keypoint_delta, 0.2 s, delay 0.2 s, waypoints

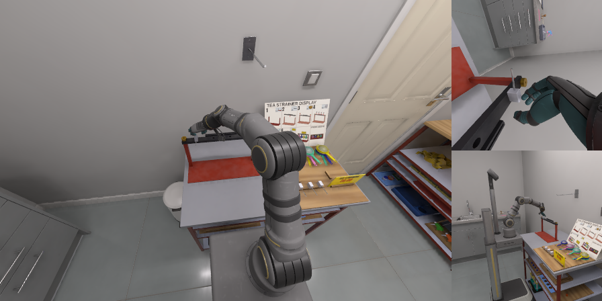R -132 481 565, -12 81 58, -99 -4 -15, 24, tips 13 21 105, 18 58 105, 4 57 106. Base. Head -8 47. Camera 1553, 0 73 68, 100 0 0

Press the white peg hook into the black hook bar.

R499495500502500501502501501t500498500i500500500m500500500 B500500500
